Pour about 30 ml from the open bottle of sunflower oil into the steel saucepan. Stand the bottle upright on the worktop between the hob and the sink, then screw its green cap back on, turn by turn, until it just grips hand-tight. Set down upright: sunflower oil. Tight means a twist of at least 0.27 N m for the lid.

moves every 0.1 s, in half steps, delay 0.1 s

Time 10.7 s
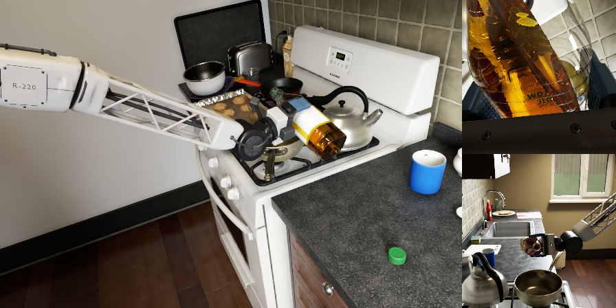C532 R534607464587500549515405472079e376522375

R500496500489500495500
R500496500488500492500
R500498500488500492500
R500498500492500493500
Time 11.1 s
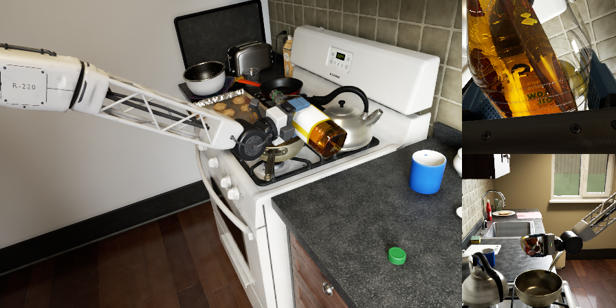C532 R534607464587500549512403479079e376521375

R500496500493500496500
R500496500495500496500
hold
hold
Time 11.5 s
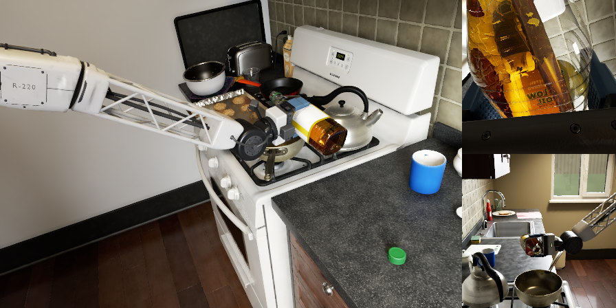C532 R534607464587500549510402483079e376521375

hold
hold
hold
hold
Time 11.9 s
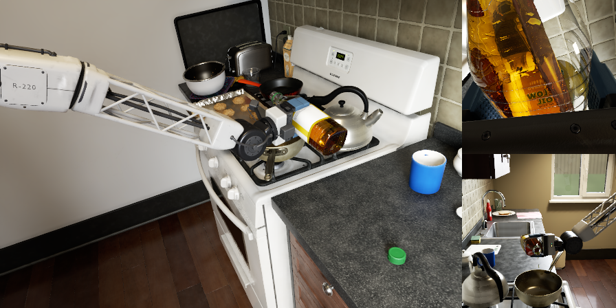C532 R534607464587500549510402482079e376522375

hold
hold
hold
hold
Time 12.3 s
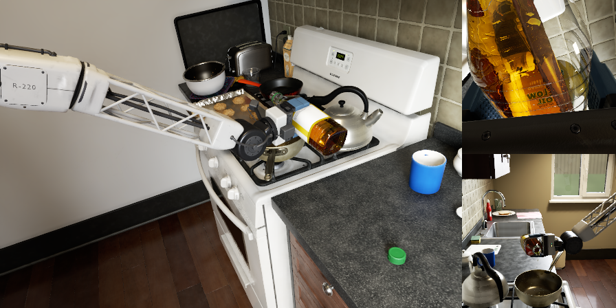C532 R534607464587500549510402482079e376522375

hold
hold
hold
hold
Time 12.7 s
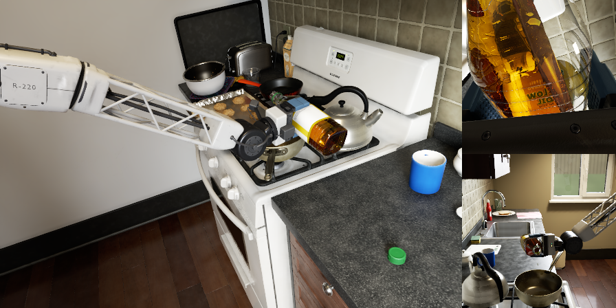C532 R534607464587500549510402482079e376522375

hold
hold
hold
hold
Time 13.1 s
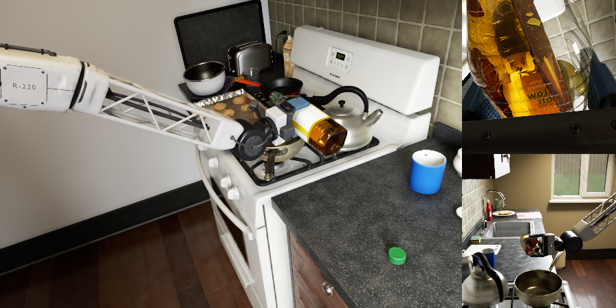C532 R534607464587500549510402482079e376522375

hold
hold
hold
hold
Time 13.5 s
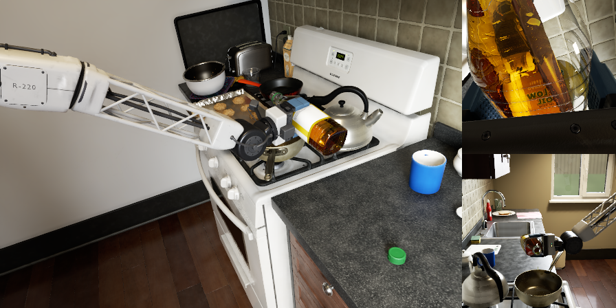C532 R534607464587500549510402482079e376522375

hold
hold
hold
hold
